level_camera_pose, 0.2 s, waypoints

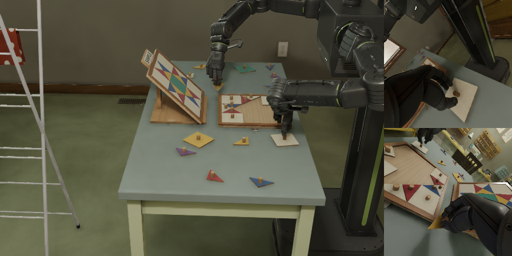R 105 736 1718, 0 100 0, -26 0 -97, 6, tips 13 31 104, 20 49 106, 5 50 105, -8 34 53, -18 33 48. L 309 757 1365, 1 100 0, -35 0 -94, 25, tips 13 -21 104, 20 -58 105, 5 -58 105, -8 -34 55, -18 -33 50. Base. Camera 797, 0 48 88, 100 0 0
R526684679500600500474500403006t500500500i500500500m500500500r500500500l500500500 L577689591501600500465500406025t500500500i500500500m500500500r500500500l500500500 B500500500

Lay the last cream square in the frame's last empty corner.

R538684662500600499494499400000t500502500i499498499m500499499l500501500 L577689591500600500465500406025
